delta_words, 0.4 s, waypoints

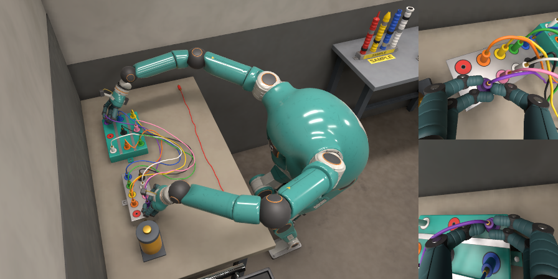R -448 1105 1049, -49 77 -41, -41 22 89, 8, tips 0 -13 129, 12 16 131, -12 8 128. L -219 1107 641, -56 78 29, 18 -23 96, 2, tips 0 12 129, 12 -15 132, -12 1 124. Base. Camera 1162, 0 76 65, 100 0 0

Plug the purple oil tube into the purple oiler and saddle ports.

R right 7 up 43 away 9 tipaway 0 open 18t500490501i500504500m500511503 L right 14 up 31 near 7 tipnear 2 cw 1 tipright 1 open 19t500508501i500496499m500483505 B500500500
